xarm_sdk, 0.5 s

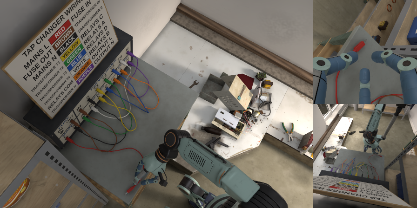R 376 96 80, 19 65 -73, 94 10 34, 25, tips 0 -21 147, 18 10 147, -18 10 147. Base. Camera 298 244 1246, 16 -36 -92, -84 -54 7
arm.set_servo_cartesian([375.8, 95.9, 80.4, 155.3, -36.3, 111.6])
arm.set_gripper_position(152)
arm.move_thumb(0.0, -20.8, 146.8)
arm.move_index(18.0, 10.3, 146.9)
arm.move_middle(-18.0, 10.2, 147.0)
base.move(0.0, 0.0, 0.0)

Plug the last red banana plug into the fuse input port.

arm.set_servo_cartesian([379.6, 113.4, 60.8, 154.2, -36.8, 112.9])
arm.set_gripper_position(153)
arm.move_thumb(0.0, -20.9, 147.1)
arm.move_index(18.0, 10.4, 146.9)
arm.move_middle(-18.5, 10.5, 147.0)
